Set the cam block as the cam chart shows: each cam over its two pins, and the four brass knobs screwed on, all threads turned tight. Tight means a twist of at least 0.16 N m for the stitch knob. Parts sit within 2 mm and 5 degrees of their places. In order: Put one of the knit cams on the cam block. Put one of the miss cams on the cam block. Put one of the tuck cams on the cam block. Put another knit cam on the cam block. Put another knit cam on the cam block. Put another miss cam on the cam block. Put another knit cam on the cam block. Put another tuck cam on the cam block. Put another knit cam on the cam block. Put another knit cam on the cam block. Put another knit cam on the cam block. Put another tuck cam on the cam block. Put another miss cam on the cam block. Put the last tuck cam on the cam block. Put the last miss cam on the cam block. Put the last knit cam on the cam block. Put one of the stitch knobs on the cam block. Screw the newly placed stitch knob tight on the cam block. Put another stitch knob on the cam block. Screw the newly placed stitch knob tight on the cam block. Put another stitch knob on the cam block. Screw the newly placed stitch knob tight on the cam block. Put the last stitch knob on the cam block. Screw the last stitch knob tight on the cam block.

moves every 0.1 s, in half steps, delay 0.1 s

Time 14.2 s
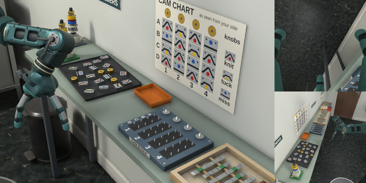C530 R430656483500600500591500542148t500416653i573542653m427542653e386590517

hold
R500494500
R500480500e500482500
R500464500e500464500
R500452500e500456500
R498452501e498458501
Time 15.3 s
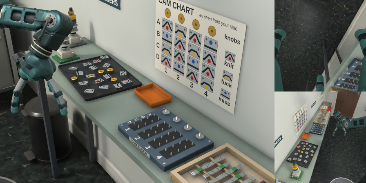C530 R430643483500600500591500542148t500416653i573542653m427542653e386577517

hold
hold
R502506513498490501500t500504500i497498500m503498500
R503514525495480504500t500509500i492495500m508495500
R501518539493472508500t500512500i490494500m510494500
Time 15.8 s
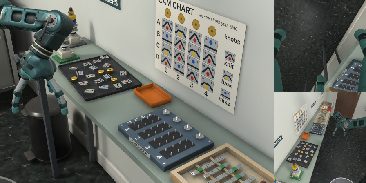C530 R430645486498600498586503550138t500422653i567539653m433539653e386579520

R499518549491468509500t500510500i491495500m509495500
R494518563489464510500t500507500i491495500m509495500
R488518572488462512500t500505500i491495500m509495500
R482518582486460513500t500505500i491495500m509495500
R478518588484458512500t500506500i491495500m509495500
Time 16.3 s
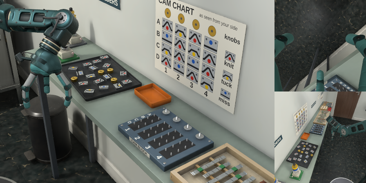C530 R427650504490598485563518576109t500434653i553531653m447531653e380588535

R473518597484454512500t500507500i491495500m510494500
R467516602483452510500t500508500i490494500m510494500
R461512608485450510500t500508500i490494500m510494500
R452510609484448508500t500508500i490494500m510494500
R447508612485446505500t500508500i490494500m510494500
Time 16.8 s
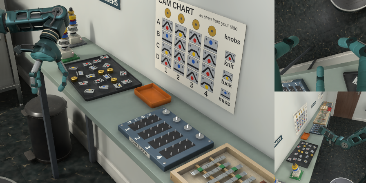C530 R418653529493594467525534591082t500445653i540523653m460523653e363600552

R441506613488442503500t500508500i489494500m511494500
R435504613490440503500t500510500i489494500m511494500
R427502612492440502500t500512500i489494500m511494500
R420500611494438501500t500512500i495497500m505497500
R417500609496436502500t500513499i495497499m505497499
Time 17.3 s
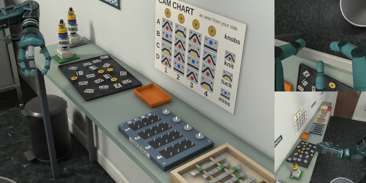C530 R399653562516590458469545584048t500463653i526515653m475515653e339606556

R411500605499434503500t500513499
R406500600502432504500t500502499i495497498m505497498
R402500596503434505500t500501500i498499500m501499500
R399500590503434507500t500501500i501500500m499500500
R395500586503436507500i499500500m501500500
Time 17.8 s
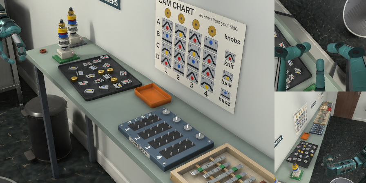C530 R376653586534590472428544554038t500470652i522513652m478513652e327608548

R394500580504438509500t500501500i500500501m500500501
R393500573504442509500i499500500m501500500
R392500567503444507500t500502500i498499500m502499500
R395502559503446507500t500501500i501500500m499500500
R400504555503446507500i498499499m502499499
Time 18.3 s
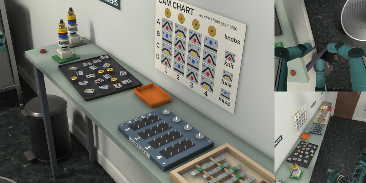C530 R348653605539592494409539509035t500472652i521512652m479512652e326608546

R403508548503448505500t500501499i498499499m502499499
R409510541504450503500t500501500i499500500m501500500
R417516535504452503500t500501500i499499500m501499500
R423520530503454501500t500501500
R434524525502458499500
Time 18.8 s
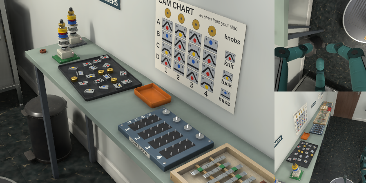C530 R325656616536592513413539468032t500473652i520512652m480512652e325608547

R442526519504460498500t500501501i502501501m498501501
R453526514504464498500
R462524509502468499500
R470520508502474499500
R478516504501480497500
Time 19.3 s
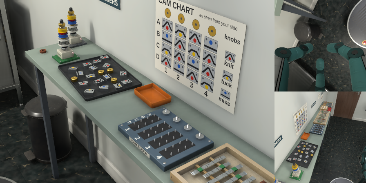C530 R313662620533591526428542444034t500474653i522512653m478512653e325608546

R489510501
hold
R500500500
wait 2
B500500495
B500500487
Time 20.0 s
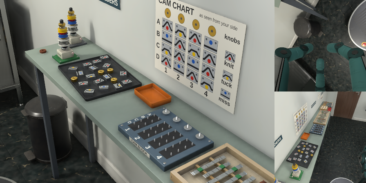C530 R312663620532591527431542442034t500474653i522513653m478512653e325608546

B500500477
B500500468
R502500499 B500500459
B500500451
B500500443
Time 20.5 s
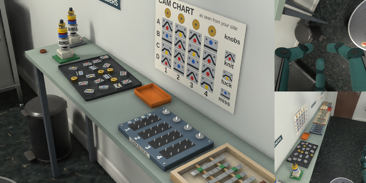C530 R324663618536591522423542452034t500474653i522513653m478512653e326608543

B500500437
B500500431
R502500499 B500500426
B500500423
B500500420
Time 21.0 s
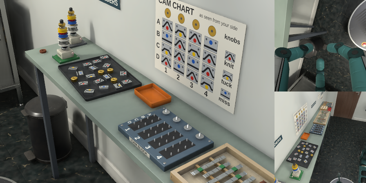C530 R345663611541591512413542474034t500474653i522513653m478512653e327608538

B500500418
B500500417
B500500418
B500500419
B500500422
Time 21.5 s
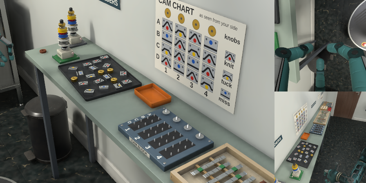C530 R364663598542591500409542499034t500474653i522513653m478512653e327608532

B500500425
B500500430
B500500436
B500500443
B500500450
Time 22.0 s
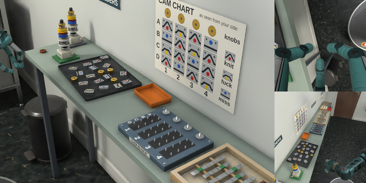C530 R379663580541591489412542523034t500474653i522513653m478512653e325608528

B500500457
B500500466
R499500503 B500500475
B500500485
hold
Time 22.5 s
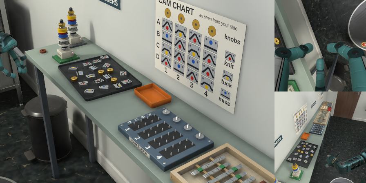C530 R383663573540591485415542532034t500474653i522513653m478512653e324608526

B505500503
B514500512
B524500520
B533501528
R505500497501498502500 B542501535
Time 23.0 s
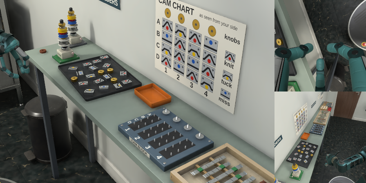C530 R388663572541590487414543528034t500474653i522513653m478512653e332608521

B550502540
B557502544
B562503549
B566503552
B569504554
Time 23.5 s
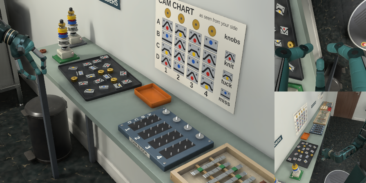C530 R407663569542591495410542512034t500474653i522513653m478512653e361608509

B570504554
B569504554
B567503552
B564503550
B560503547
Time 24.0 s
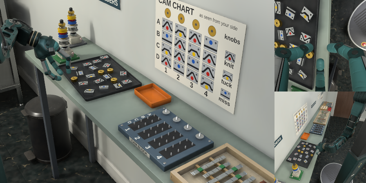C530 R432663570542591504410542492034t500474653i522513653m478512653e396608502

B554503543
B547502536
B538502529
B530501522
R496500500 B520501514
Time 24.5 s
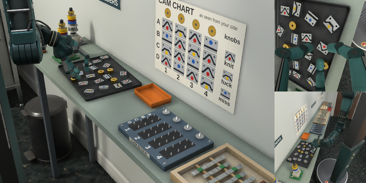C530 R445663573541591509411542481034t500474653i522513653m478512653e420608501

R497500499 B510501507
hold
hold
hold
hold
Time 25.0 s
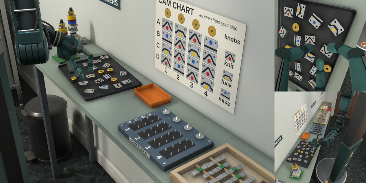C530 R446663573541591509411542481034t500474653i522513653m478512653e423608501

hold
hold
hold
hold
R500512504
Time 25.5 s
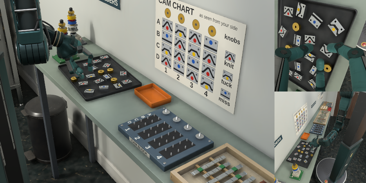C530 R446664573541591509411542480034t500474653i522513653m478512653e423608501

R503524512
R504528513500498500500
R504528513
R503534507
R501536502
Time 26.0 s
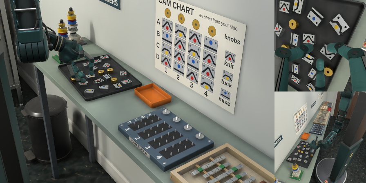C530 R447671576541591509412542480034t500474653i522513653m478512653e422608505

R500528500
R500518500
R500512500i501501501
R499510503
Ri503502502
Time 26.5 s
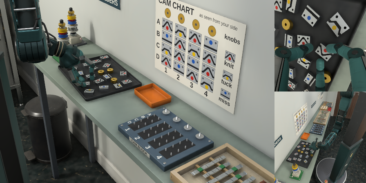C530 R447675575541591509412542480034t500474653i522513652m478513653e421608506

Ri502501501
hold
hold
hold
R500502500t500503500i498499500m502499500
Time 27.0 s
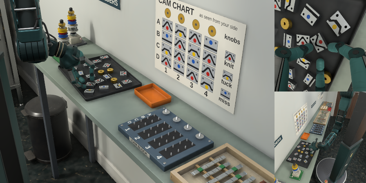C530 R447675575541591509412542480035t500474653i523513653m478513653e421608506

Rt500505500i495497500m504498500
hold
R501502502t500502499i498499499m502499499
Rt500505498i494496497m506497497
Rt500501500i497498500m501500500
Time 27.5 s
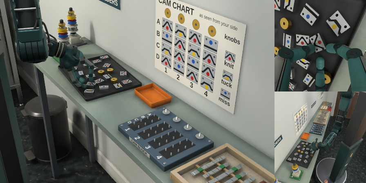C530 R447676576541591509412542480025t500480652i519511652m483510652e421608506

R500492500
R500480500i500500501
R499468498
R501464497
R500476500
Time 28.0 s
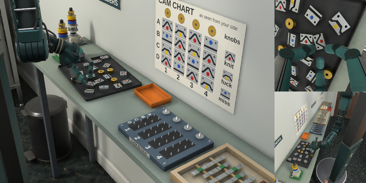C530 R447669575541591510412542480023t500480653i517510653m483510652e422608504

hold
hold
R500500500
Rt500497500i502501500m498501500
R504496498496506506500t500492500i507504500m493504500
R508492498492514515500t500489500i510506500m490506500
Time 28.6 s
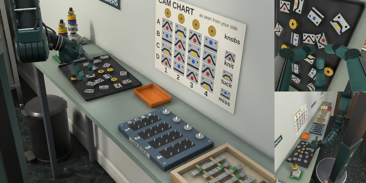C530 R447669575540591508411540481028t500477653i519511653m481511652e422608505

R511494499486518522500
R514498498480518527500
R515502495478516533500
R514504493479514535500
R514508491480510536500
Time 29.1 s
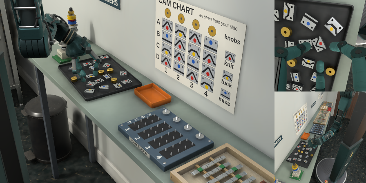C530 R450669574514598487401513491047t500469653i527516653m472516652e423607514

R514508491483506535500
R512508492488504530500
R508506494492502524500
R505502497495502513500
hold
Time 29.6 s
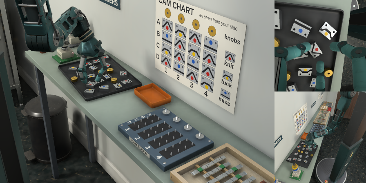C530 R452670572489597477401488494047t500469653i527516653m472516652e427606520

R499500498500500500500
hold
R500502500
R500514500
R500526500
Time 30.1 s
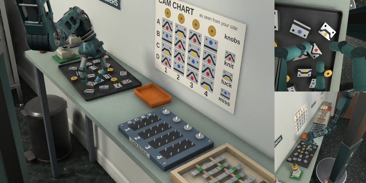C530 R452672571489597477401487494047t500469653i527516653m472516652e427606520

R500526500
R500520500
hold
R500502500
hold
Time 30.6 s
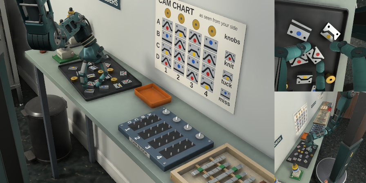C530 R452676572489597477401487494047t500469653i527516653m472516652e427605520

hold
R500502500t500505500i495497500m504498500
hold
Rm504498500
Rt500503499i497498499m504498499
Rt500508496i491495495m511494495
Rt500513495i486492493m516491493
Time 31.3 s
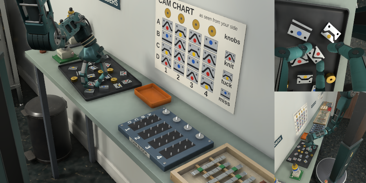C530 R452676572489597477401487494034t500473652i518510650m476514652e427605520

R500492500t500511496i490494495m514492494
R500482500t500509497i497498499m511494496
R500468500t500505499i505503503m506496498
R500462500t500504499i506504504
R500474500
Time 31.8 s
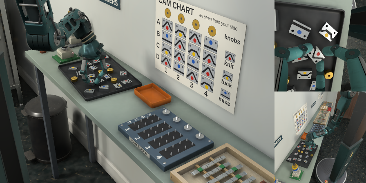C530 R452670572489597477401487494032t500472652i515509649m476514652e427606519

R500490500t500506498i501501501
Ri499500499m507496497
Rt500507498
R502498499t500508498i498499499m509495497
R508492489498502501500t500508497i498499499
R518482478498506501500
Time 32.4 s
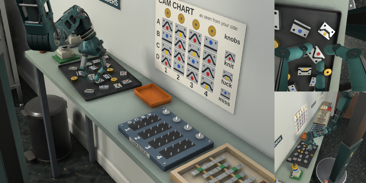C530 R452668571489597476401487495032t500473653i515509649m476514652e427606519

R528474466496510502500t500506497i501500500m508495497
R535470457496512502500t500505498
R541470447496512502500t500506498
R546470438496514502500t500507498i499499500m510494496
R549474430496516502500t500509497i497498499m511493496
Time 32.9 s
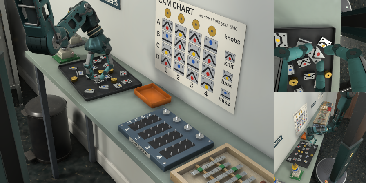C530 R461662560485596476401485504032t500473652i515509649m475514652e428607513

R551480425496518502500
R552486420497518504500t500508497i499499499
R552490415496518502500i501500500m510494496
R552496413498518501500t500507498i502501501m509495497
R551500411497518499500t500506498i502501501m508495497
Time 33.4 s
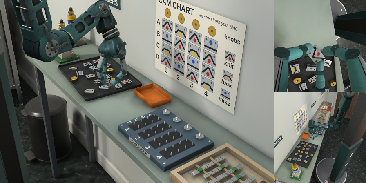C530 R475657537477595477404483523031t500473652i514508648m476514652e428608505

R549504412498516496500i502501501
R547506413498516496500
R544512415498516496500
R541516418500514496500
R536518423500512496500
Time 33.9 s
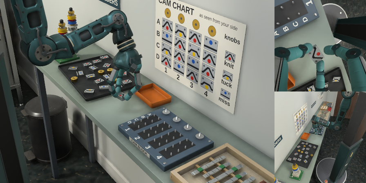C530 R487660514476595481409484537032t500473652i515509649m476514652e426608502

R533522429500510496500
R526524439500508496500
R522524449500506496500
R517522461500504496500
R512518470500502496500
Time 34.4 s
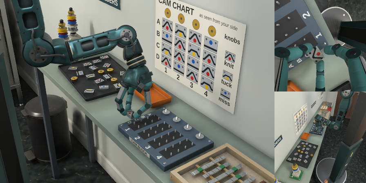C530 R494666498477596484411486544032t500473652i515509649m476514652e427608501

R506508484
R502502495
hold
hold
R501508502501500502500
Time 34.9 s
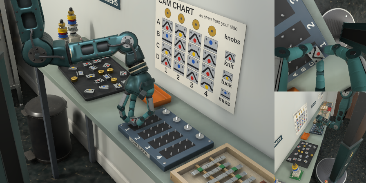C530 R495667496478596484411488544032t500473652i515509649m476514652e427608501

R503514501502500504500
R502516499
R500514500
R500512500
R500510500
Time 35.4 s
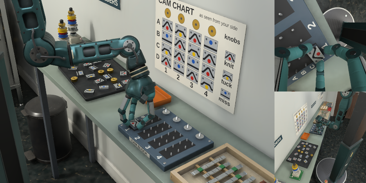C530 R495671496477596484411486544032t500473652i515509649m476514652e428608501

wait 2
Rt500505499m506496498
Rt500502499m502499499
Rt500499500m499500500
R500500500t500498500i501501500m499501500
R500498500t500498500i502501500m499501500
Rt500498500i503502500m498501500
R500498500t500494500i508505501m495503500
